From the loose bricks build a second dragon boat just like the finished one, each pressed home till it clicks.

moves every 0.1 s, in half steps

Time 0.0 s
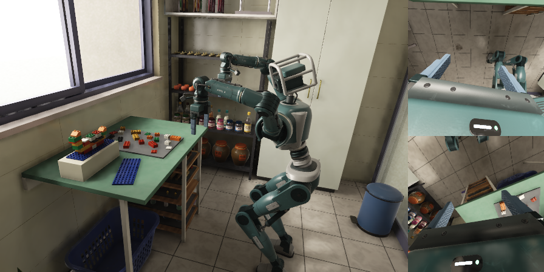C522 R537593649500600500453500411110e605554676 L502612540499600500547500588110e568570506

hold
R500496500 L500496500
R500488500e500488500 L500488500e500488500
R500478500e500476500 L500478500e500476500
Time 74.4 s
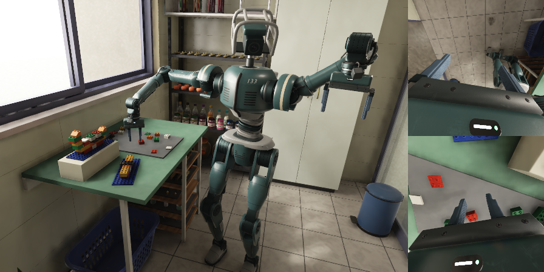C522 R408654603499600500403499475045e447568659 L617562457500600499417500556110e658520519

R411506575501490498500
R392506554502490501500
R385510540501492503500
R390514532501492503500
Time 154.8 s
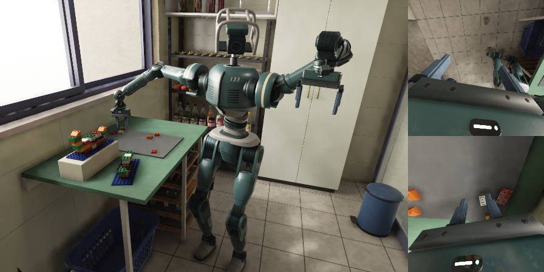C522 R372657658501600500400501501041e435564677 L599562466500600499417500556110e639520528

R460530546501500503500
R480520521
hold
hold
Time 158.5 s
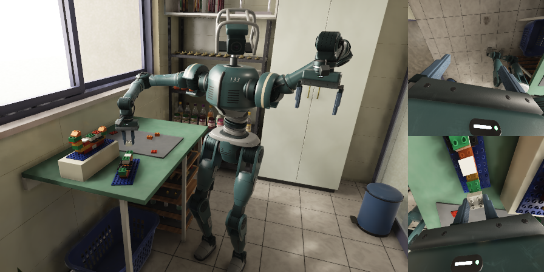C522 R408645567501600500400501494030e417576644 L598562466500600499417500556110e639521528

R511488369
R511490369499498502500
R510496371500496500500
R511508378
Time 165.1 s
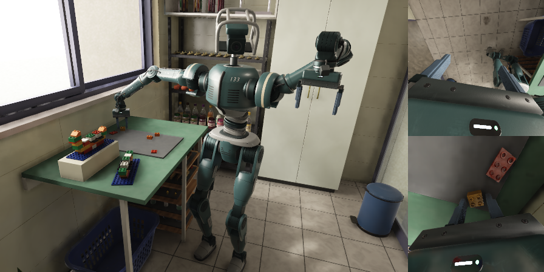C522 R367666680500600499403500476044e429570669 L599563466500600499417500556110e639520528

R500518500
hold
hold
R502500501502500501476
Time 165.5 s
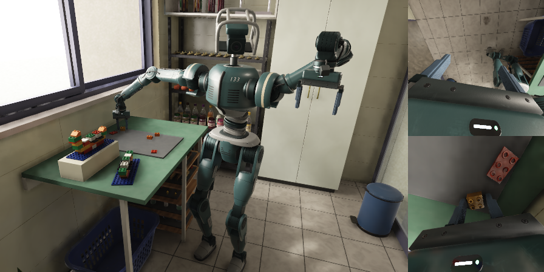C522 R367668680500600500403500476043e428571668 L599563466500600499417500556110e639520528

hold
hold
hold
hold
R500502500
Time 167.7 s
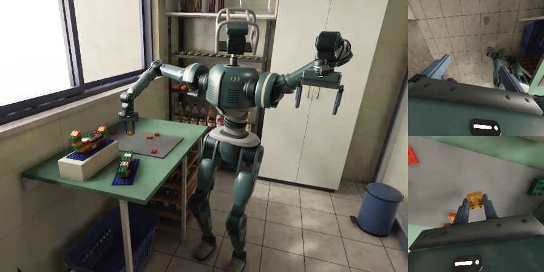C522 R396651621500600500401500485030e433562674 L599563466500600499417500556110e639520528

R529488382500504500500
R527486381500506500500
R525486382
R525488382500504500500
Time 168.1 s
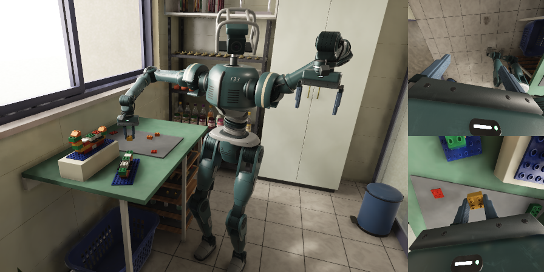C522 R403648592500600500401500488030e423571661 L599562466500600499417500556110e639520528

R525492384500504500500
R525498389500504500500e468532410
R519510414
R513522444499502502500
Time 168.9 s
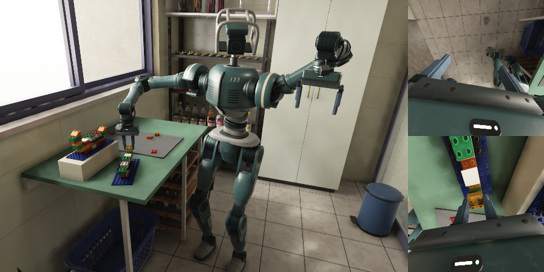C522 R408651566500600500400500492030e416580639 L599562466500600499417500556110e639521528

hold
R499504502
R499508502
R499512502
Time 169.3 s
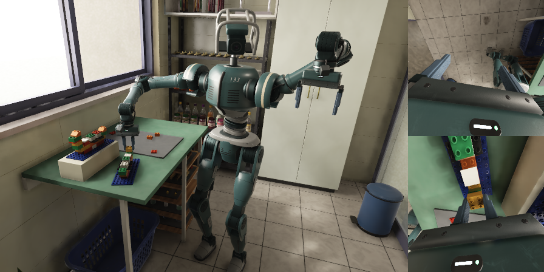C522 R408652567500600500400500492030e416580639 L599563466500600499417500556110e639521528

R500514500
R500516500501500498500
R502522501
R502522501
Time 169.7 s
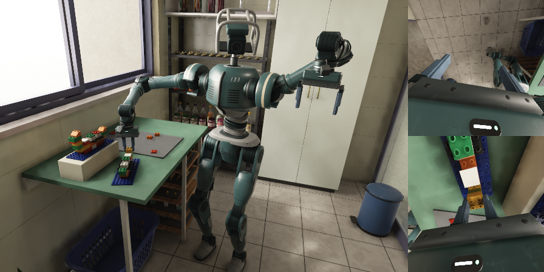C522 R408653567500600500400500492030e416581639 L599563466500600499417500556110e639521528

hold
hold
R500510500
R500502500501500498511
R500500500
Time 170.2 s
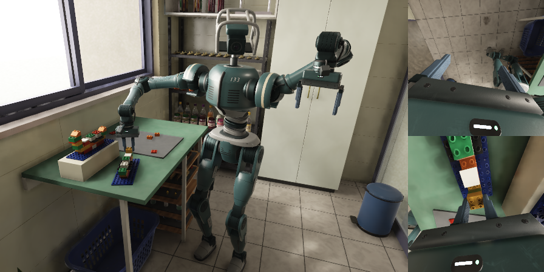C522 R408653567500600500400500492035e416581639 L599563466500600499417500556110e639521528

hold
hold
R499496502
R499474509
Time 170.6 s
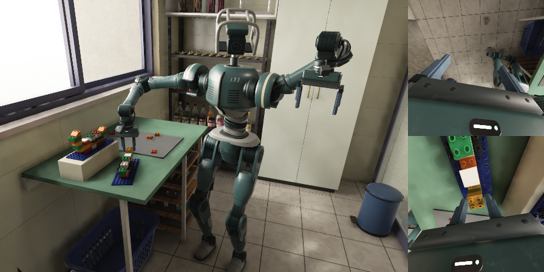C522 R408653567500600501400500492041e416581639 L599562466500600499417500556110e639521528

R498452522
R496458561
R493480601498500499503
R497500622498498499500
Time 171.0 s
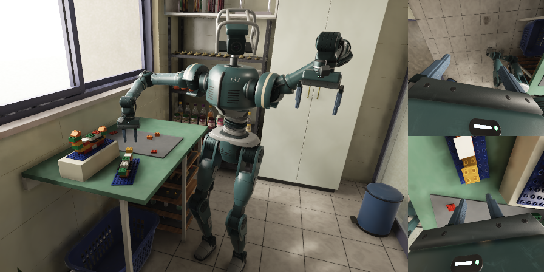C522 R407646579500600500400500492044e419575651 L599563465500600499417500556110e639521528

R502510625
R513514622
R519516619
R526516619
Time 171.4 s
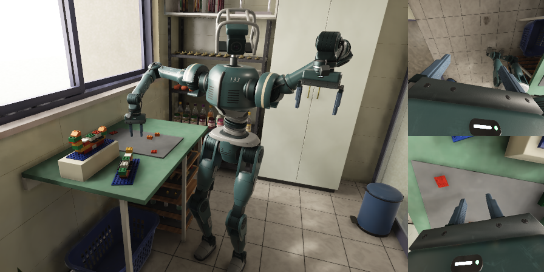C522 R410649608500600500400500490044e430564671 L599563466500600499417500556110e639521528

R534514618e569448567
R539514617500498500500e575450562
R543514615e575450550
R545514616e574450540
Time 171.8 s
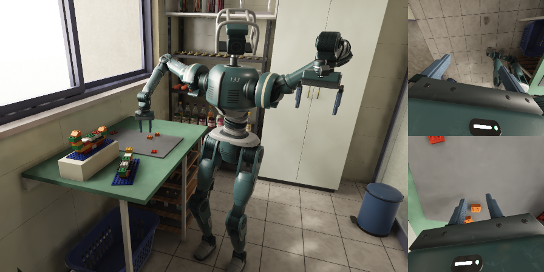C522 R418652633500600500401500489044e446553684 L599563466500600499417500556110e639521528

R546514614e572452532
R544520613e564460522
R543524607500498500500e555470517
R532530582e530486509
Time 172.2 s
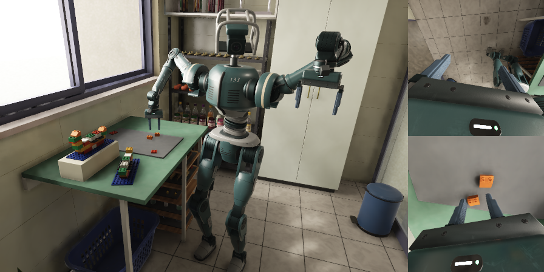C522 R427657657500600500401500488044e460544690 L599562466500600499417500556110e639521528

R520534552e507502504
R509524524
hold
hold
R501500498
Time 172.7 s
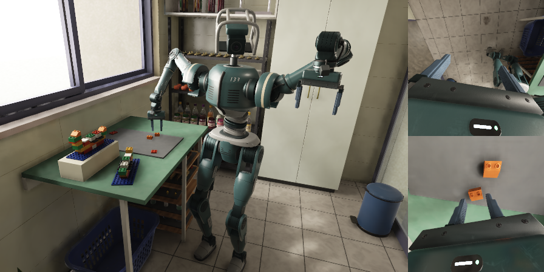C522 R429661661500600500401500488044e461545690 L599563466500600499417500556110e639521528

R500502500
R500514500
R500526500
R498532499
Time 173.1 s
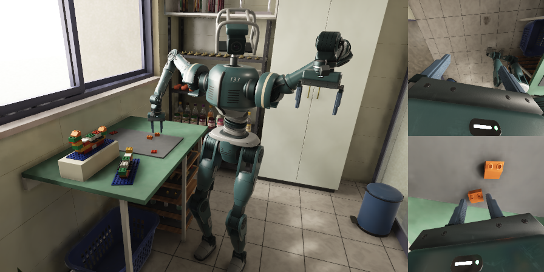C522 R429664661500600500401500488044e459546690 L599563466500600499417500556110e639521528

R500530500
R500518500
R500506500
hold
R500500500500498500476
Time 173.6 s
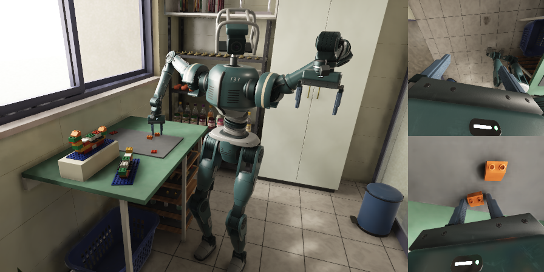C522 R429668661500600500401500488044e456549689 L599563466500600499417500556110e639521528

hold
hold
hold
hold
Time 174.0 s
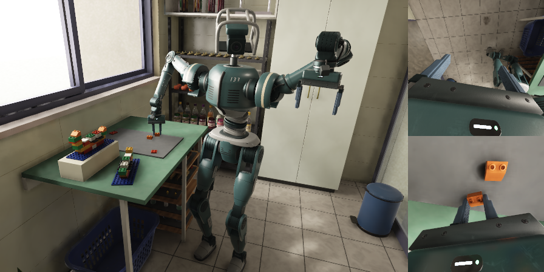C522 R429668661500600500401500487030e456549689 L599563466500600499417500556110e639521528

hold
R499470497
R499440486e539468509
R504436447501502498500
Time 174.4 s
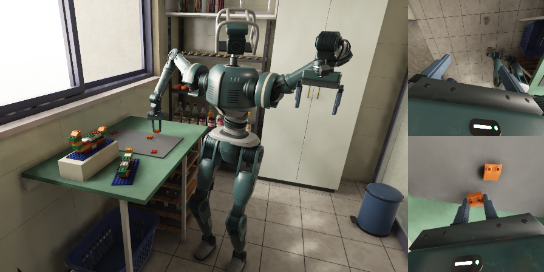C522 R429660659500600500401500488030e460545690 L599562466500600499417500556110e639520528

R507448404
R508468379
R508484371e440542483
R504490369e426560472
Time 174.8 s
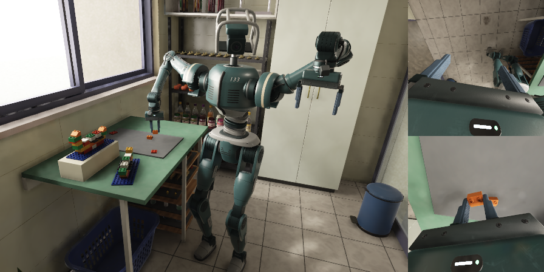C522 R431654637500600500401500488030e453549687 L599563465500600499417500556110e639521528

R501490370
R497490370500502500500
R492490369
R487492371
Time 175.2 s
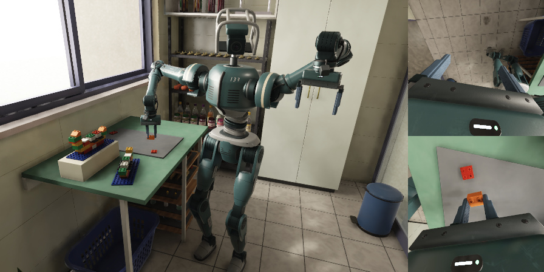C522 R430651609500600500401500489030e434562675 L599562466500600499417500556110e639521528

R483492370
R481490369
R477490372
R474492372e456542383
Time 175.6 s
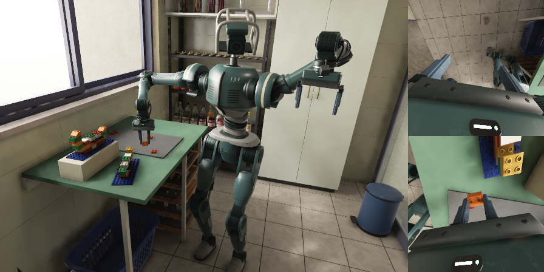C522 R425649578501600500401501490030e420575653 L599563466500600499417500556110e639521528

R470492372e466530382
R469490374499502502500
R472490373
R470490372
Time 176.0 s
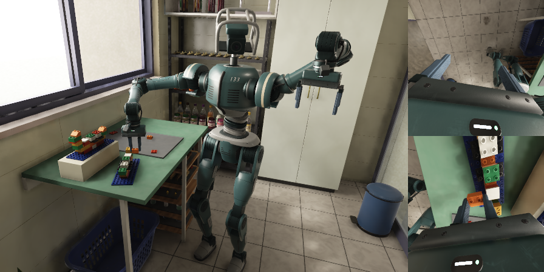C522 R420647554501600500400501491030e415581628 L599562466500600499417500556110e639520528

R469492374501500503500
R469494374
R471498377
R476512404
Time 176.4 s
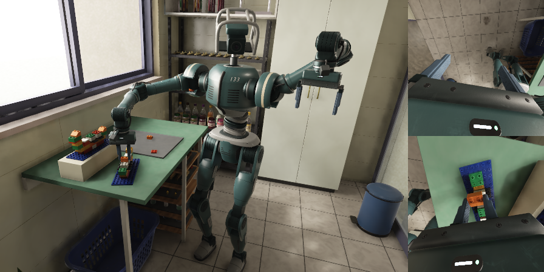C522 R414646524501600501400501491030e418584601 L599563465500600499417500556110e639520528

R483526436
R490524470496500502500
R495514492
R497506501
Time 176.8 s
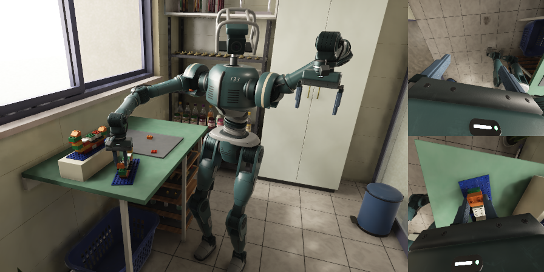C522 R412650518500600499400500491030e422586592 L599562466500600499417500556110e639520528

hold
hold
hold
R502504504
R505508503
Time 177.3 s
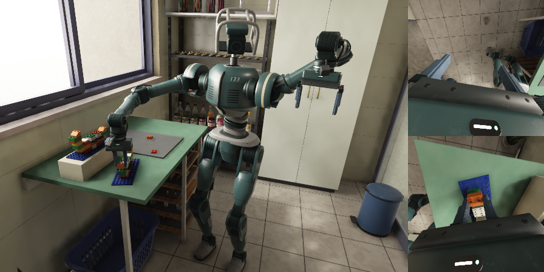C522 R412650519500600499400500491030e422586593 L599563466500600499417500556110e639520528

R503510502
R502510501500502500500
R500512500
R500514500
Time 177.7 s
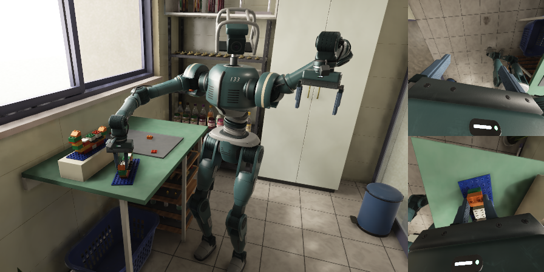C522 R413652519500600500400500492030e422587593 L599563466500600499417500556110e639520528

R502516501
R502524504501500498500
R501526505
hold
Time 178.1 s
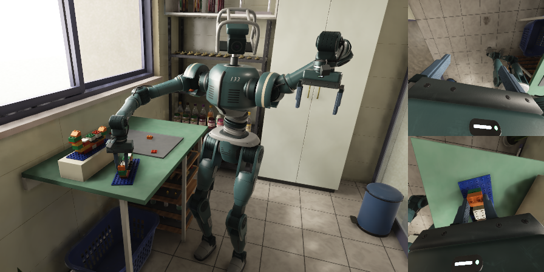C522 R413652519500600499400500492030e422587593 L599563466500600499417500556110e639520528

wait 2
R501512503
R499500502503498499500
R497496501
R500496500
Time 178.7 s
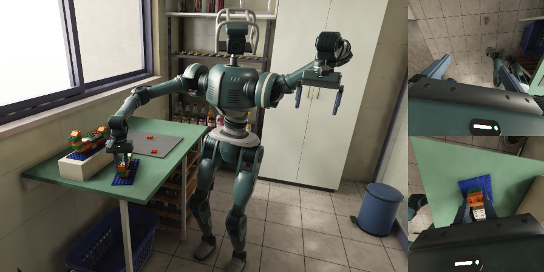C522 R412652519501600500400501492030e422587593 L598563465500600499417500556110e639521528

hold
hold
hold
R499500497
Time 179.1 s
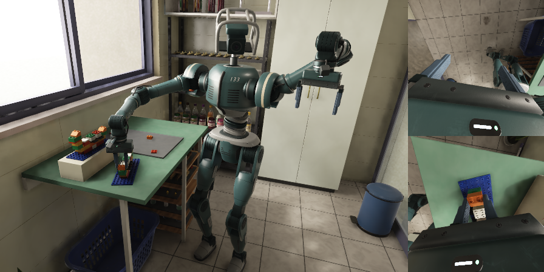C522 R412652519500600500400500492030e422587592 L599562466500600499417500556110e639520528

hold
R501504498
R500510500
R501518503
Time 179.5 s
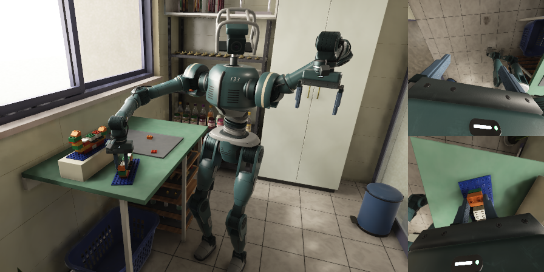C522 R413653519501600500400501492030e422587592 L599562466500600499417500556110e639520528

R501522505
R501522505
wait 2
R501508503
R499502502502500501511
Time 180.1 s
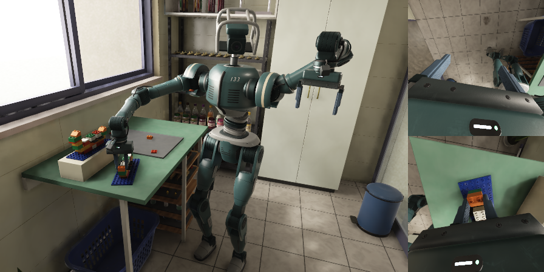C522 R413653519500600499400500492030e422587592 L599563466500600499417500556110e639520528

R497500501
R498498499500500500500
hold
R500494500
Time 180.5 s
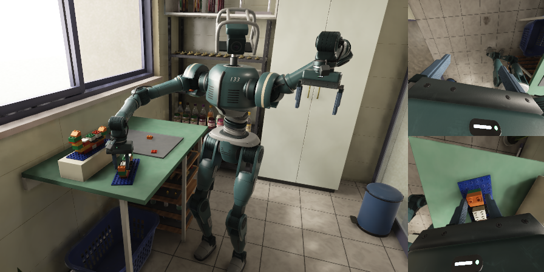C522 R412653519500600500400500492041e422587592 L599562466500600499417500556110e639520528

R500472500
R502446508
R514446543
R524464584
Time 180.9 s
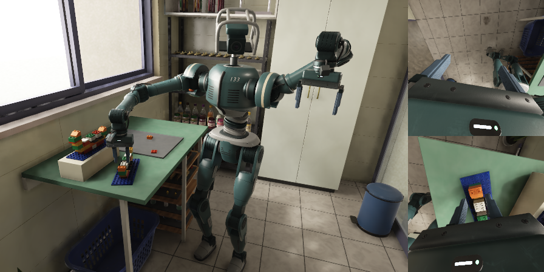C522 R414645522500600500400500492041e420584597 L599563465500600499417500556110e639520528

R530490609501502498500e469486605
R535512617
R535524619501502498500
R537526621501502498500
